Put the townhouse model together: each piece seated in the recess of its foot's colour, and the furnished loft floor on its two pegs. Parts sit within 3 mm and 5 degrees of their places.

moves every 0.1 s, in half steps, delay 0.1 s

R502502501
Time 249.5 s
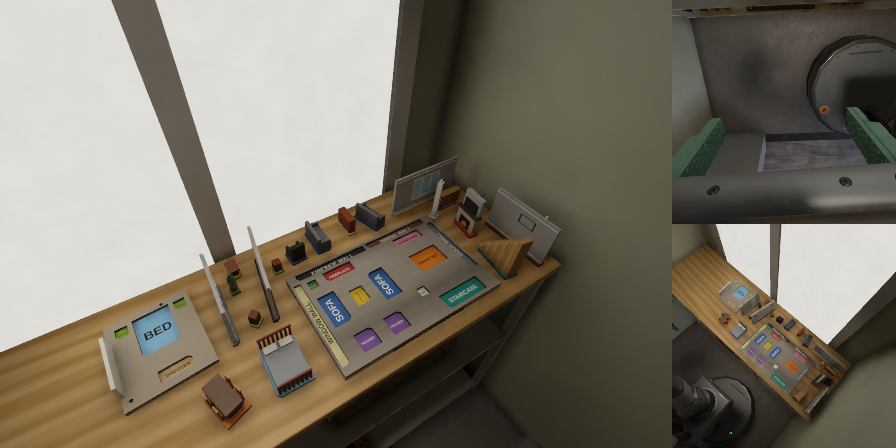C544 R456626248500600500584500555110e538523251

B501496500
B505485500
B510470500
B515456500
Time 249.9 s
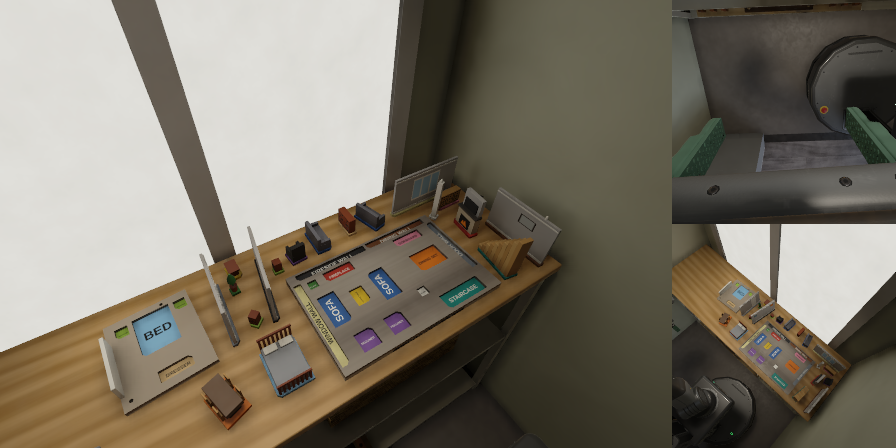C544 R459626251500600500584500555110e539523253

B518448500
B519446500
B518448500
B515454500
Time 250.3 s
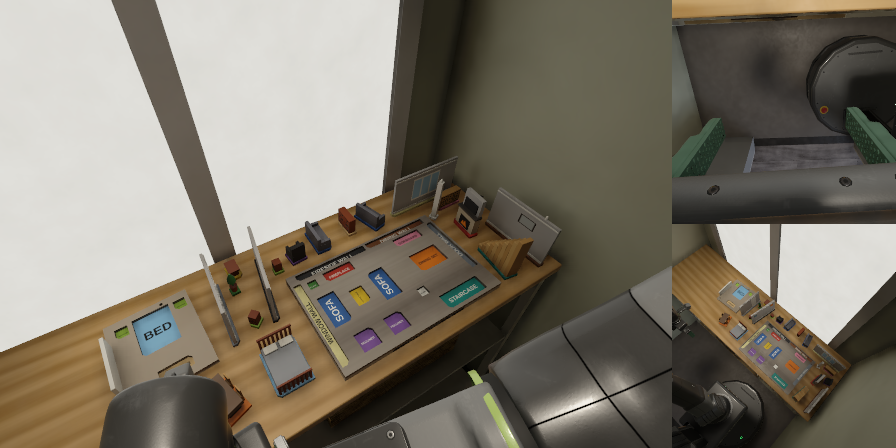C544 R473626270500600500584500555110e552523270

B512465500
B507479500
hold
hold
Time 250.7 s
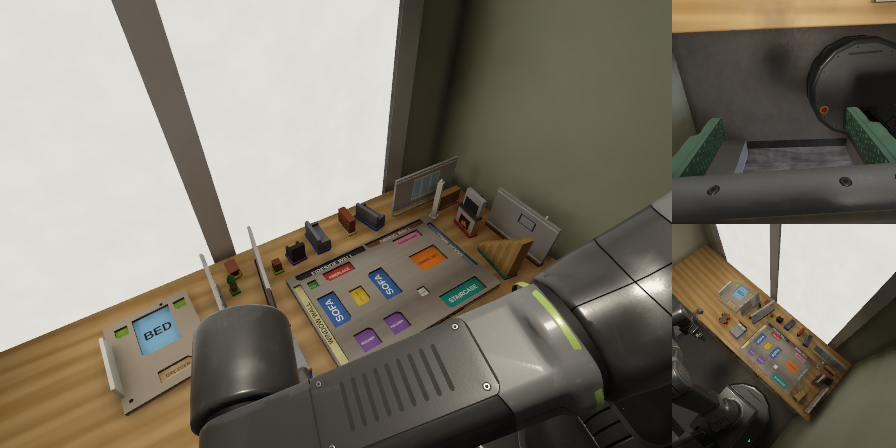C544 R482626281500600500584500555110e563523283

hold
R500500500
hold
hold
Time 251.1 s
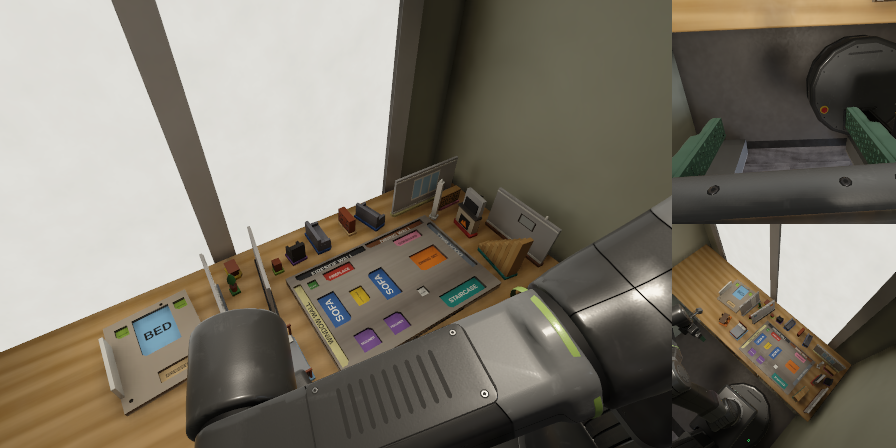C544 R481626280500600500584500555110e562523283

R493502526500502500500
R484506555500504500460
R472508590500506500460
R466510611500508500460
R463510625500510500500
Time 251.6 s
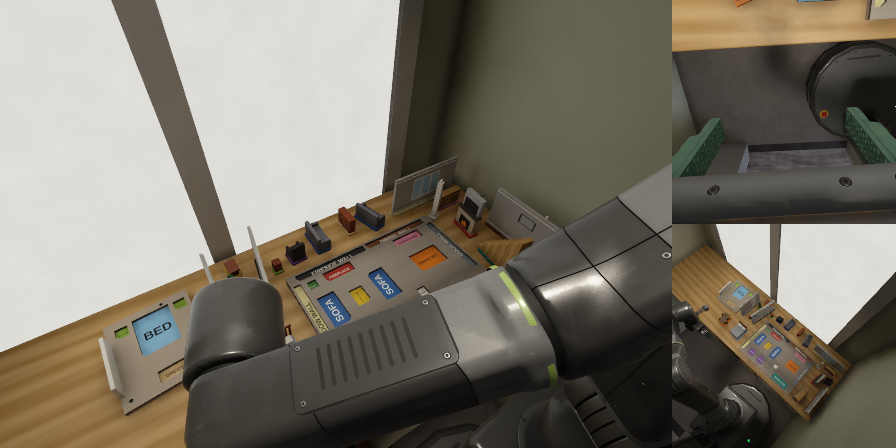C544 R478627291500600500585500553110e559524286

R463512628500510500460
R462510627502510501464
R462510627502510501500
R462510627502510501500
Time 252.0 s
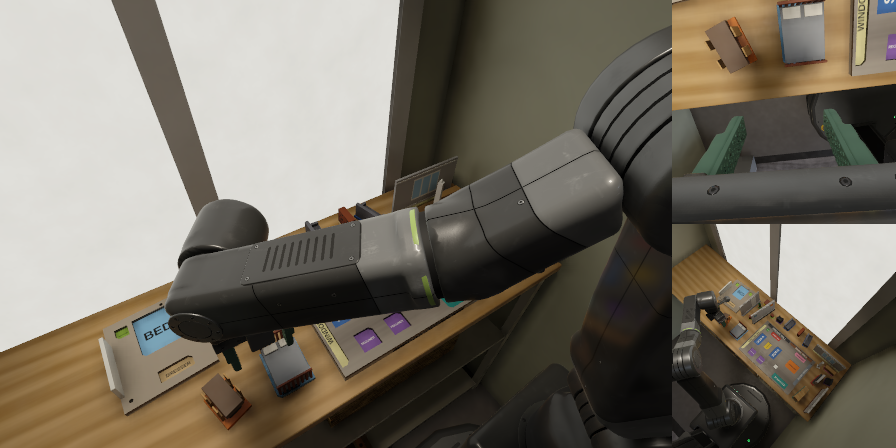C544 R470629317500600499589500547070e549528295

R461514629502510501500
R462520627502510501500
R463528621500510500500
R470546598500508500500
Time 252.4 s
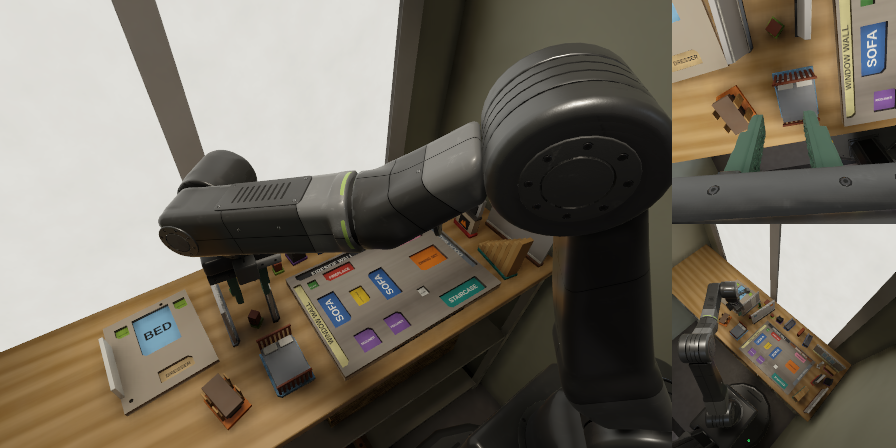C544 R461632344500600500592500540034e537536307

R479562573502506501500
R489564537
R498554512
R501532498
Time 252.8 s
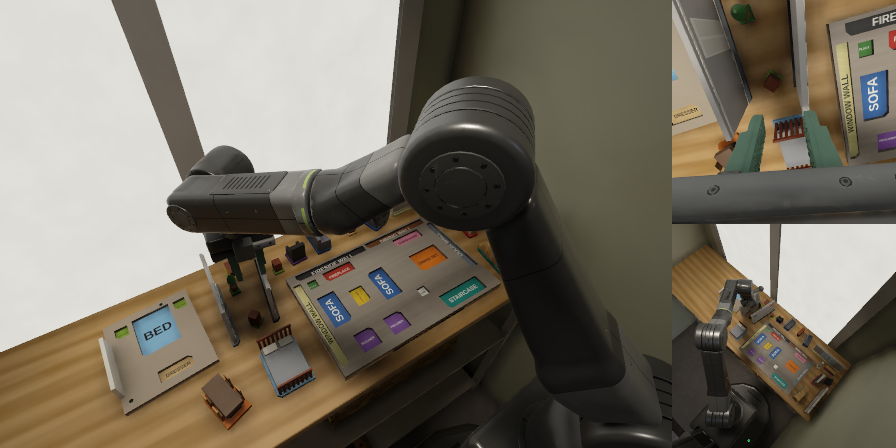C544 R456643361500600499593500536034e527545316

hold
hold
hold
hold
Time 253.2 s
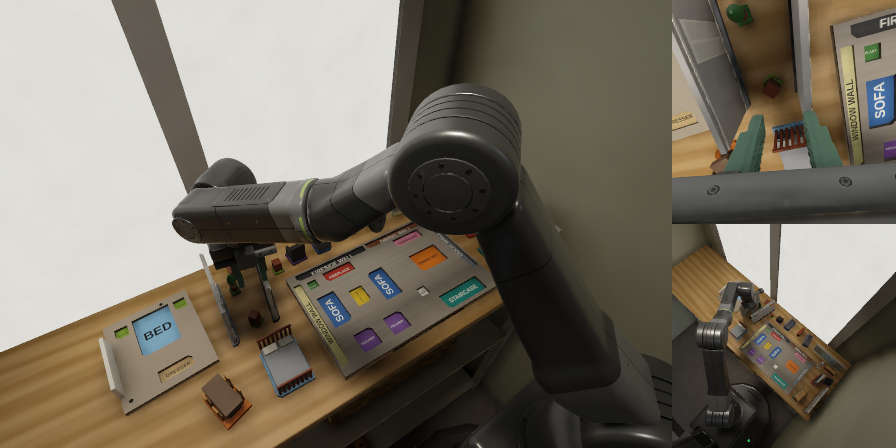C544 R456647361500600500593500536034e526546317

hold
R503502499
hold
hold
R501500498
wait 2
R500498530
R497496560
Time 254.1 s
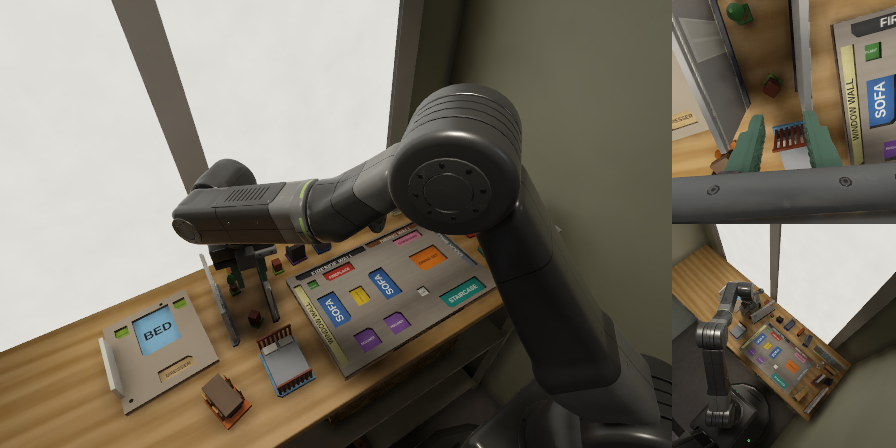C544 R456647360500600500593500536034e526546316

R496496580500498500500
R495500581
R496526566
R499556540
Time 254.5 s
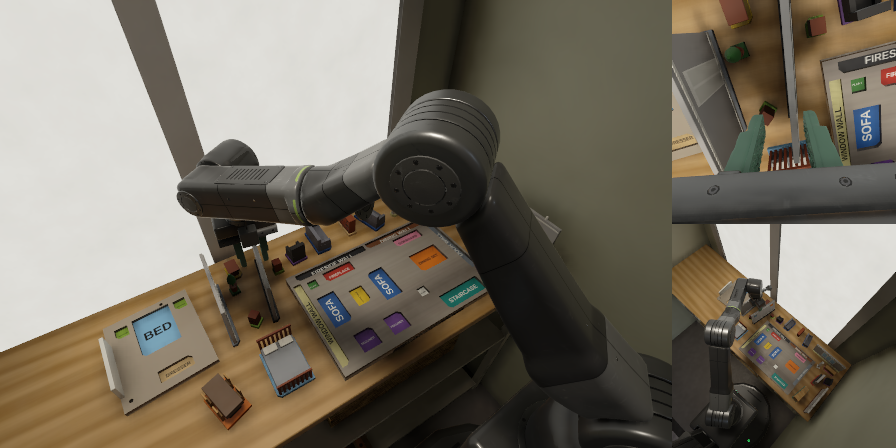C544 R455646375500600500593500537034e523551324

R500570518
R501564507
R502540501
hold
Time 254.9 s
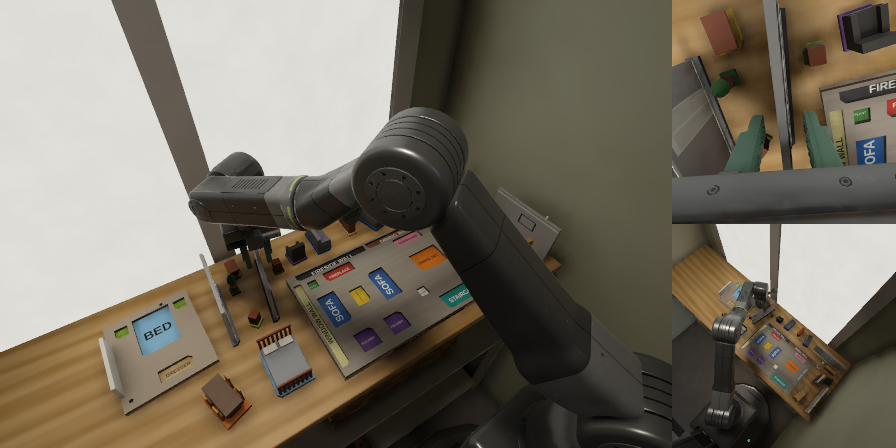C544 R455659381500600500593500537034e519558329

hold
R503498499500500500466
hold
R500500500
hold
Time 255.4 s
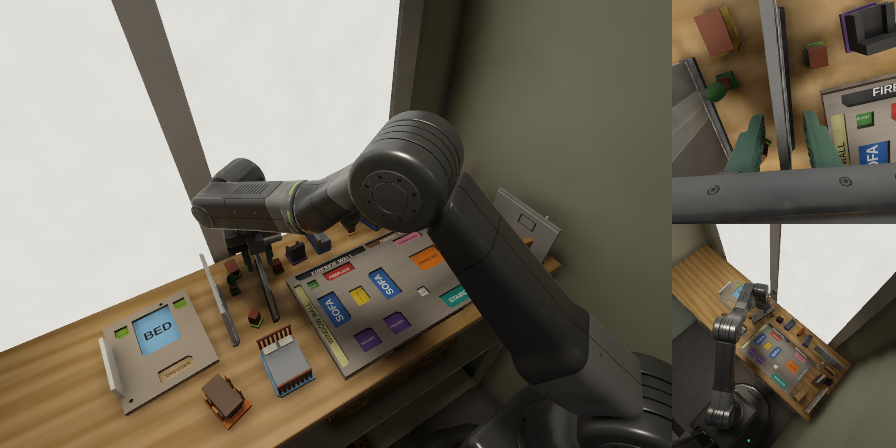C544 R455661381500600500593500537034e518559330

hold
R503500499
hold
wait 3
R503474499
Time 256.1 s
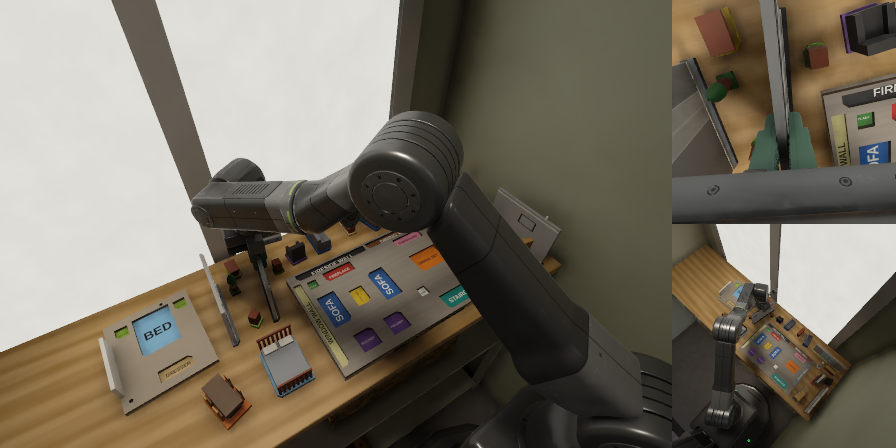C544 R455661381500600500593500537008e518559330

R504446500500502500500
R515412506500514500500
R530400512500530500500
R547412518500548500500
